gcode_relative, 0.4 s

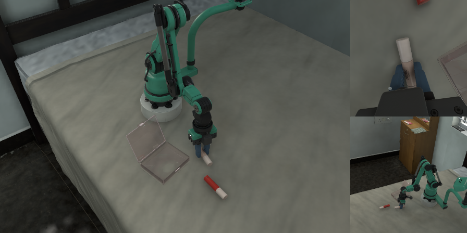R 251 -23 19, 8 -2 -100, -21 -98 0, 17. Camera 732 -475 800, -58 43 -69, 60 80 -1

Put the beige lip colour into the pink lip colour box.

G91 G1 X0.1 Y-0.4 Z10.9 A0.0 B0.0 C-0.8 S10.4
